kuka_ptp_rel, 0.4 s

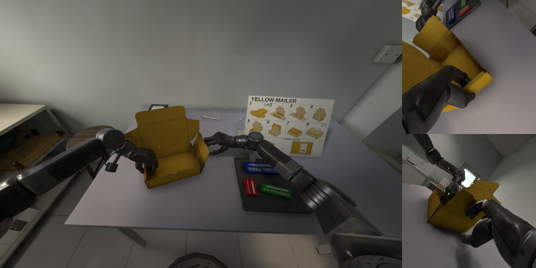R joints 42 44 -38 74 138 -60 -90, 541 -177 69, 20 70 -68, 19 66 73, 46, tips 15 17 124, 24 77 125, 6 78 125, -10 40 66, -22 39 60. L joints 75 35 -76 84 93 -69 -48, 510 108 30, 1 14 -99, 2 99 14, 3, tips 16 -34 124, 23 -53 123, 4 -52 122, -10 -43 54, -22 -42 51. Torso joints 219. Base. Head -15 36. Camera 134 -23 562, 72 -20 -67, -25 -97 3

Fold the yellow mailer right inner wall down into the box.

R: PTP_REL {A1 5.82, A2 -5.11, A3 -3.14, A4 -6.89, A5 -1.31, A6 -10.07, A7 -0.89}
R: GRIP(43.6)
R: SET_index({index_x -0.2, index_y -2.1, index_z 0.0})
R: SET_middle({middle_x 0.0, middle_y -1.2, middle_z 0.7})
L: GRIP(0.0)
